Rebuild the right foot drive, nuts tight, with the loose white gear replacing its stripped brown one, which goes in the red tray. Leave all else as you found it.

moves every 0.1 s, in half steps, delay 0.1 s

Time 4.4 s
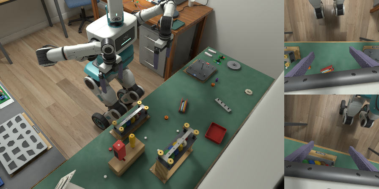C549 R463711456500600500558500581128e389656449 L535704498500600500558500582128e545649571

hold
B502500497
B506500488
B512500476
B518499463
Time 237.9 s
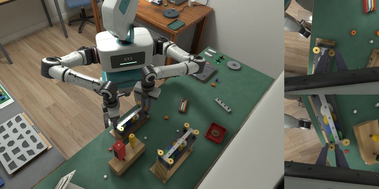C549 R468730403500600500521500402024e398659432 L511731429500600500586500450024e577677462

L500500500500524500500
R500500500500504500500
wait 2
R500500500500498500511 L500500500500498500511
R500500500500494500500 L500500500500496500500
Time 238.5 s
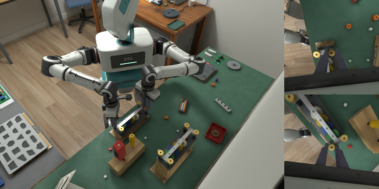C549 R468730403500600500500500400024e399657433 L511731429500600500574500433024e577679462

R500500500500492500500 L500500500500494500500
R500500500500490500500 L500500500500488500500
R500500500500474500500 L500500500500472500500
R500500500500452500500 L500500500500454500500
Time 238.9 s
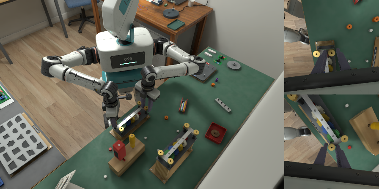C549 R468730403500600500506500400035e399657433 L511731429500600500578500437035e577679462

R500500500500422500500e495512495 L500500500500422500500
R500500500500396500500 L500500500502396500500
R500500500500384500500 L500498500500384500500e501480506
R498502498500380500500 L500500500500380500500
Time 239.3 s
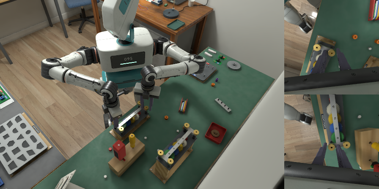C549 R468730403500600500557500418035e398660431 L511731429500600500599500487035e577677463

R500500500500380500500e495516495 L500500500500380500500
R500500500500380500500 L500500498500380502500e501478508
R500500500500380500500 L500498500500380502500
R500500500500380500500 L500500502500380500500
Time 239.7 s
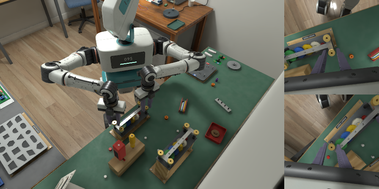C549 R468730403500600500600500494035e397664430 L511731429500600500572500569035e577672464

R500500500500380500500e501516494 L500500500500382500500
R500500500500380502500 L498500500500382502500
R500500500500382500500 L500500500500380500500e497474508
R500500500500382500500 L500500500500380500500
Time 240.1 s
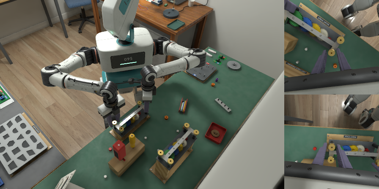C549 R468730403500600500567500574035e397669428 L511730429500600500491500600035e576668465

R498500500500380500500e499512496 L500498500500380500500
R500500500500380500500 L500500500500380502500
R502500500500380500500 L500500500500380500500e493472511
R500502500500380500500 L500500500500380500500
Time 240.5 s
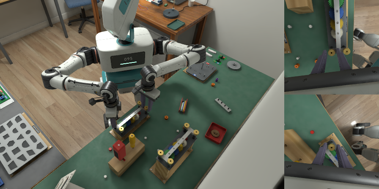C549 R468730403500600500484500599035e397672427 L511730429500600500416500555035e575663467

R500500500500380500500e500508498 L500500500500382500500
R500500500498380500500 L500500500500382500500
R500500500498380500500 L500500500500380500500e488468514
R500500500500382500500 L500500500500380500500
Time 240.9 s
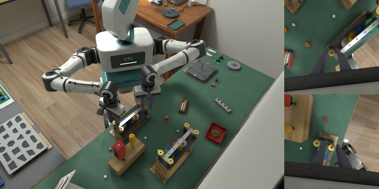C549 R468730403500600500413500549035e397675426 L511731429500600500405500469035e574657470

R500500500502382500500e500510498 L500500500500380500500
R500500500500388500500 L500498500500388500500
R500500500500430500500 L500498500500430500500
R500500500500474500500
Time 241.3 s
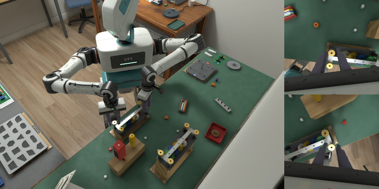C549 R468730403500600500406500465035e398677425 L511730429500600500463500407035e571650473

hold
hold
R500500500500504500465 L500500500500502500465
R500500500500506500500 L500502500500504500500
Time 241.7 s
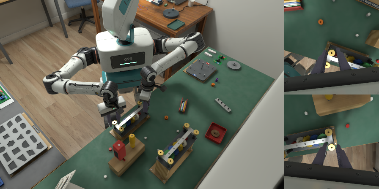C549 R468730403500600500411500454035e398678425 L511730429500600500473500404035e570649473

R500500500500508500500 L500502500500508500500
R500500500500510500500 L500500500500512500500
R500500500500526500500 L500500500500526500500
R500500500500548500500 L500500500500546500500
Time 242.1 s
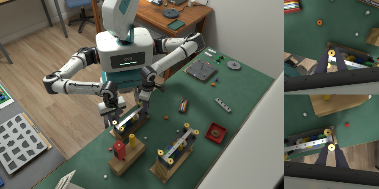C549 R468730403500600500409500459023e398678425 L511730429500600500468500405024e570650473

R500500500500578500500e498490502 L500500500500578500500
R500500500500604500500 L500500500500606500500
R500500500500616500500e497484504 L500500500500616500500
R500500500500620500500 L500500500500618500500
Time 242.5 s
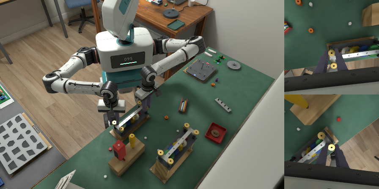C549 R468730403500600500401500513023e397676426 L511731429500600500423500436024e573654471

R500500500500620500500 L500500500500620500500
R500500500500620500500e499484506 L500500500500620500500e507524491
R500500500500620500500 L500500500500620500500
R500500500500620500500 L500500500500620500500
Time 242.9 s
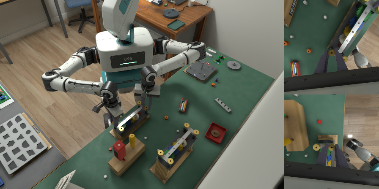C549 R468730403500600500449500586023e397673426 L511731429500600500402500520024e575660468

R500500500500620500500e501486504 L500500500500620500500
R500500500500620500500 L500500500500620500500
R500500500500620500500e501482506 L500500500500620500500e503518494
R500500500500620500500 L500500500500618500500
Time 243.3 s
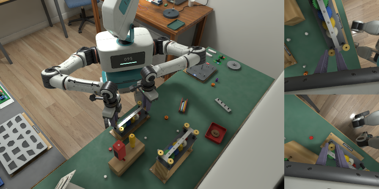C549 R468730403500600500535500594023e397670427 L511731429500600500455500589024e576666466

R500500500500620500500 L500500500500618500500
R500500500500620500500e503478508 L500500500500620500500
R500500500500620500500 L500500500500620500500
R500500500500618500500 L500500500500620500500
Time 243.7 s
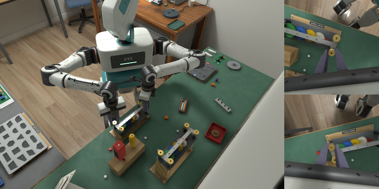C549 R468730403500600500595500531023e397666429 L511731429500600500541500591024e576671464

R500500500500618500500e505482505 L500500500498620500500e501514496
R500500500500620500500 L500500500498620500500
R500500500500620500500e505478509 L500500500500620500500
R500500500500620500500 L500500500500620500500
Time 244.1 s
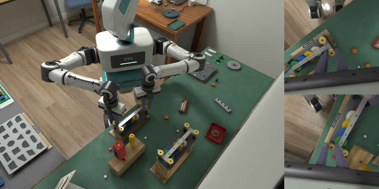C549 R468730403500600500584500445023e398663430 L511731429500600500597500525024e577675463

R500500500500620500500 L500500500500620500500
R500500500500612500500e507478509 L500500500500612500500
R500500500500570500500 L500500500500570500500
R500500500500526500500
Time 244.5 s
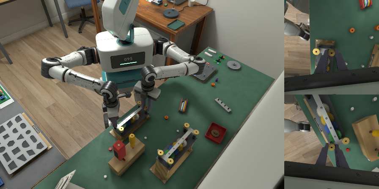C549 R468731403500600500512500401023e399658432 L511731429500600500581500442024e576679462

L500500500500504500500
hold
hold
R500500500500496500512 L500500500500498500511
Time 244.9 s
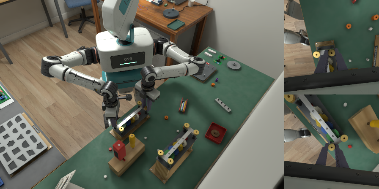C549 R468731403500600500500500400023e399657433 L511731429500600500574500433024e576679462

R500500500500494500500 L500500500500494500500
R500500500500494500500 L500500500500492500500
R500500500500490500500 L500500500500490500500
R500500500500472500500 L500500500500474500500
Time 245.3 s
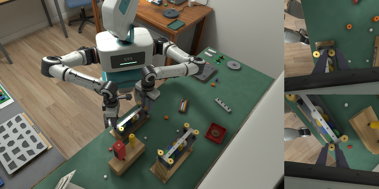C549 R468731403500600500503500400023e399657433 L511731429500600500576500435035e576679462

R500500500500452500500 L500500500500454500500e503488504
R500500500500426500500 L500500500500426500500
R500500500500404500500e497516492 L500500500500402500500
R500500498500392500500 L500500500500392500500
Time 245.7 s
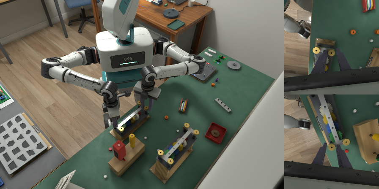C549 R468730403500600500538500407035e398660431 L511731429500600500594500465035e577677462

R500500500500390500500 L500500500500390500500
R500500500500390500500e499516494 L500500500500390502500e501480508
R500500500500390502500 L500500500500390502500
R500500500500390502500 L500498500500390500500
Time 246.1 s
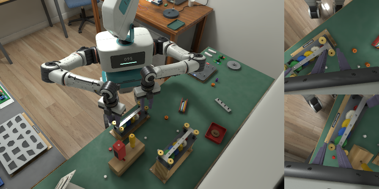C549 R468731403500600500593499464035e397664430 L511731429500600500590500545035e577674464

R500500500500390500500e499514494 L500500500500390500500
R500500500500390500500 L500500500500388500500
R500500500500388500500 L500500502500388502500
R500500500500388500500e499514494 L500500500500390502500e499478508
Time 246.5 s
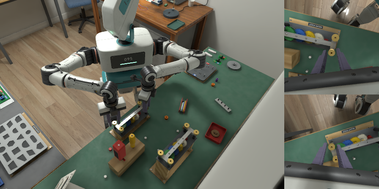C549 R468730403500600500590500544035e397667429 L511731429501600500527500596035e576670465

R498500500500390500500 L500500500500390500500
R498500500500390500500 L498500500500390500500
R500502500500390500500e501512496 L500500500500390500500
R502500500500390500500 L500500500500390500500
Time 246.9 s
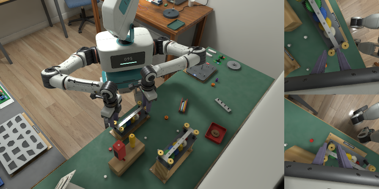C549 R468730403500600500527500596035e397671427 L511731429500600500448500585035e576666466

R502500500500390500500 L500498500500390500500e495474511
R500500500500390500500 L500500498500390502500
R500500500500390500500e500508498 L500500500500390502500
R500500500498390500500 L500500502500390500500
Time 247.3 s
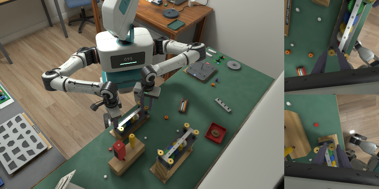C549 R468730403500600501448500585035e397674426 L511731429500600500402500519035e575661468

R500500500498390500500 L500500500500390500500e489470512
R498500500500388500500 L500500500500390500500
R500500500500388500500e500508498 L500500500500390500500
R500500500500390500500 L500500500502390500500
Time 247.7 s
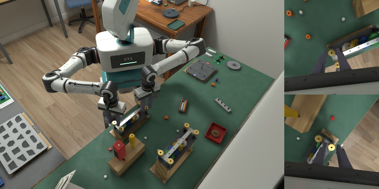C549 R468730403500600500402500519035e397676426 L511731429500600500419500441035e573655471

R500500500500390500500 L500498500500390500500
R500500500500390500500 L500500500500390500500
R500500500500398500500e502506498 L500500500500396500500e482468515
R500500500500436500500 L500500500500434500500
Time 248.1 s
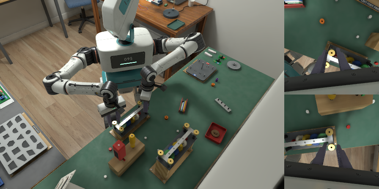C549 R468730403500600500420500441035e398679425 L511731429500600500489500401035e570649473

R500500500500476500500
L500500500
hold
R500500500500502500465 L500500500500500500465
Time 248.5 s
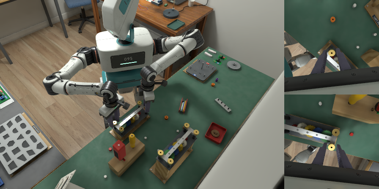C549 R468731403500600500440500420035e398679425 L511731429500600500518500402035e568646474

R500500500500504500500 L500500500500502500500
R500500500500506500500 L500500500500506500500
R500500500500506500500 L500500500500508500500
R500500500500510500500 L500500500500510500500
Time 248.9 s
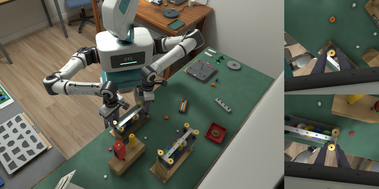C549 R468731403500600500438500421024e398679425 L511731429500600500516500401031e568646474

R500500500500526500500 L500500500500526500500
R500500500500546500500 L500500500500546500500
R500500500500574500500e500492502 L500500500500574500500
R500500500500598500500 L500500500500598500500
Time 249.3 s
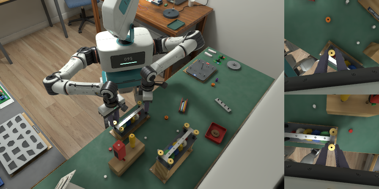C549 R468731403500600500424500435024e398679425 L511731429500600500496500400023e569648474

R500500500500608500500e499486504 L500500500500608500500
R500500500500610500500 L500500500500610500500
R500500500500612500500 L500500500500610500500
R500500500500612500500e499488504 L500500500500610500500e509522489
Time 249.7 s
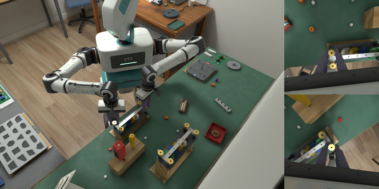C549 R468731403500600500400500506024e397676426 L511731429500600500428500431023e573655471

R500500500500610500500 L500500500500610500500
R500500500500610500500 L500500500500610500500
R500500500500610500500e499486504 L500500500500610500500
R500500500500610500500 L500500500500612500500
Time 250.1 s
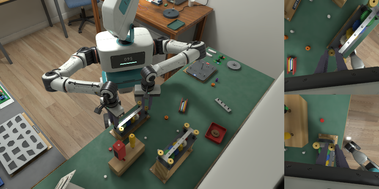C549 R468731403500600500438500578024e397674426 L511731429500600500400500506023e575660468

R500500500500610500500 L500500500500612500500
R500500500500612500500e501482506 L500500500500610500500
R500500500500612500500 L500500500498610500500e503516496
R500500500500610500500 L500500500498610500500
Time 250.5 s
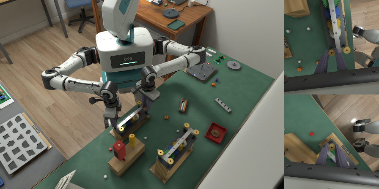C549 R468731403500600500516500599024e397671427 L511731429500600500438500578023e576666466

R500500500500610500500 L500500500500610500500
R500500500500610500500 L500500500500610500500
R500500500500610500500e503482506 L500500500500610500500
R500500500500610500500 L500500500498612500500
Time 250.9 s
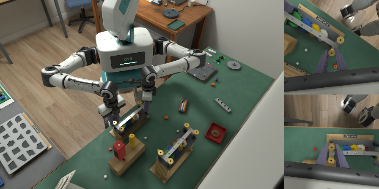C549 R468731403500600500583500555024e397668428 L511731429500600500515500599023e577670465

R500500500500612500500 L500500500498612500500e499512496
R500500500500612500500e503480508 L500500500500612498500
R500500500500612500500 L500500500500612498500
R500498500500612500500 L500500502500614500500
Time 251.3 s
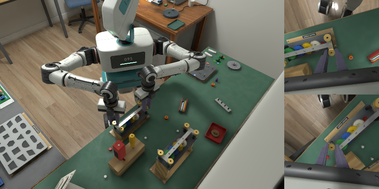C549 R468731403500600500597500477024e397664430 L511731429500600500582500557024e577673464

R500500500500614500500e503480508 L500500500500612500500
R500500500500614500500 L500500500500614500500
R500500500500612500500 L500502502500614500500
R500500500500606500500e505480509 L500502500500604500500
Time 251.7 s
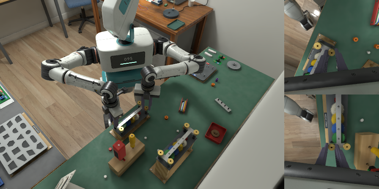C549 R468731403500600500549500413024e398660431 L511731429500600500597500477024e577677462

R500500500500566500500 L500502500500568500500
R500500500500526500500
hold
hold
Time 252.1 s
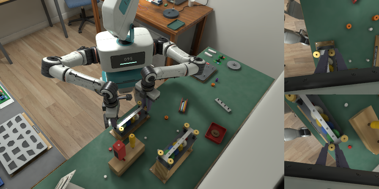C549 R468731403500600500502500400024e399658432 L511731429500600500574500433023e576680462

L500500500500508500500
L500500500500514500500
L500500500500512500500
hold
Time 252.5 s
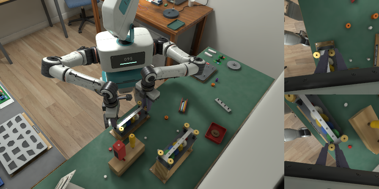C549 R468731403500600500501500400024e399658432 L511731429500600500571500430023e576680462

hold
R500500500500502500528 L500500500500502500529
hold
hold
hold
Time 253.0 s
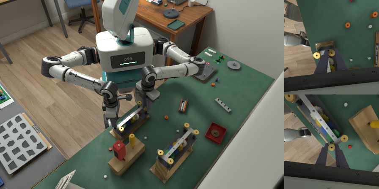C549 R468731403500600500501500400028e399658432 L511731429500600500570500429023e576680462

hold
hold
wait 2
R500496500 L500498500
R500484500 L500486500
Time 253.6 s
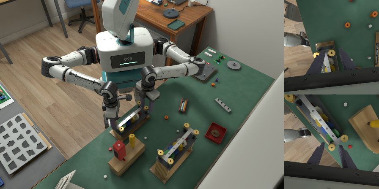C549 R468731403500600500500500400052e399658432 L511731429500600500569500428052e576680462

R498470500500496500500 L500472502
R488456500500484500500 L498458512500492500500
R473448498500472500500 L492450527500484500500e497458510
R453450494500466500500 L485452552500482500500e503440522
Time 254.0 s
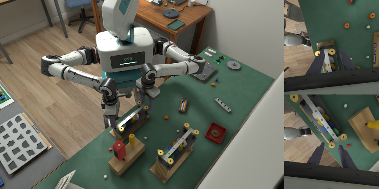C549 R467725403500600500506500400052e398656433 L511725430500600500571500430052e576677462

R435456495500464500500 L482462573500480500500e507448523
R433464495500464500500 L480468579500480500500e505460520
R441468494500464500500 L480470575502480500500
R449474495500464502500 L483474567502480500500
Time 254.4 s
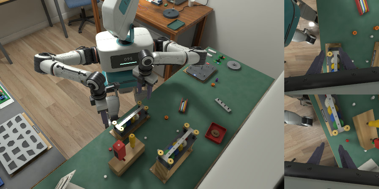C549 R455715402500600500532499405052e389656437 L507716444500600499581500441052e577666467

R457478496500464502500 L484478561502482500500
R467482496500464502500e483500510 L487482552502482500500
R475488497500468500500 L489484542502480502500
R488494500500480500500 L492486531500480502500
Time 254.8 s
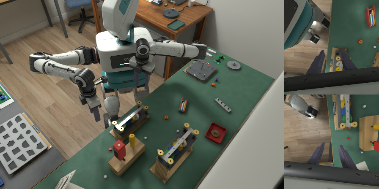C549 R445710401500600500556500417052e383658440 L504711457500600500588499453052e576660469

L493490525500482500500
L496494515502490500500
hold
R500500498
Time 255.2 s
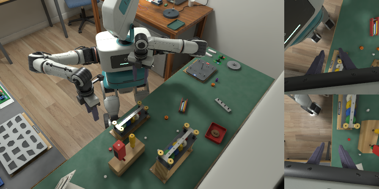C549 R444709401500600500563500423052e381658441 L502709462500600500593500465052e575657471

L500502500500500500500
hold
hold
hold
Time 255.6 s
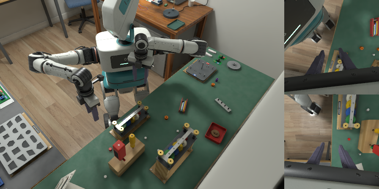C549 R443709401500600500563500423052e382658440 L502709462500600500594500465052e575657471

hold
hold
hold
hold
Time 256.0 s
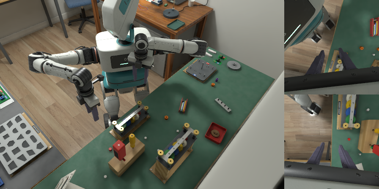C549 R443709401500600500563500423052e382658440 L502709462500600500594500465052e575657471

hold
hold
hold
hold
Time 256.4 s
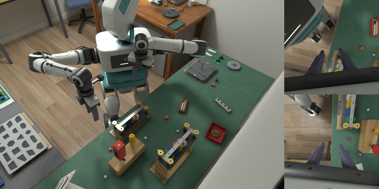C549 R443709401500600500563500423052e382658440 L502709462500600500594500465052e575657471

done
